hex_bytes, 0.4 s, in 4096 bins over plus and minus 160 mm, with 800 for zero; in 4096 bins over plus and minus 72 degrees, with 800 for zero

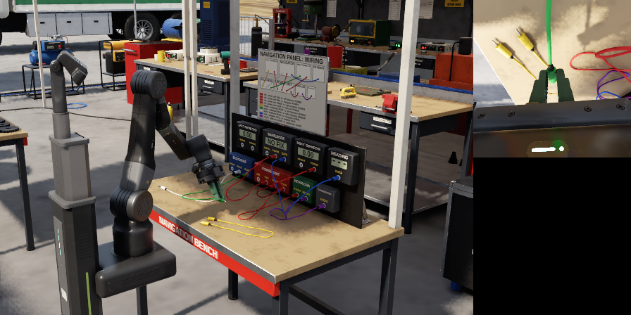R -69 790 2169, 36 87 -34, 68 0 73, 13. Base. Camera 878, 0 28 96, 100 0 0

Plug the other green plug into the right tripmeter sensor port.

4CC9564B26B98015DBFFF800800800
